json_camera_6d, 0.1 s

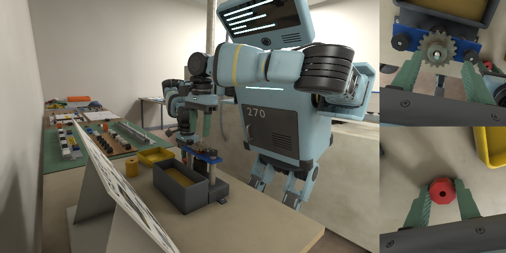R -13 149 869, -1 97 24, -60 -20 78, 34. L 32 13 646, -4 97 25, -60 -22 77, 56. Base. Camera 369, 2 -97 -24
{"right": {"position": [-0.013, 0.149, 0.869], "rotation": [-0.799, 0.132, -0.586, -0.601, -0.196, 0.775], "gripper": 0.034}, "left": {"position": [0.032, 0.013, 0.646], "rotation": [-0.802, 0.120, -0.585, -0.596, -0.222, 0.772], "gripper": 0.056}, "base": [0.000, 0.000, 0.000]}

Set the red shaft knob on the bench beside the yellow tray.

{"right": {"position": [-0.013, 0.150, 0.870], "rotation": [-0.797, 0.133, -0.589, -0.603, -0.196, 0.773], "gripper": 0.022}, "left": {"position": [0.037, 0.035, 0.647], "rotation": [-0.802, 0.121, -0.585, -0.596, -0.221, 0.772], "gripper": 0.045}, "base": [0.000, 0.000, 0.000]}
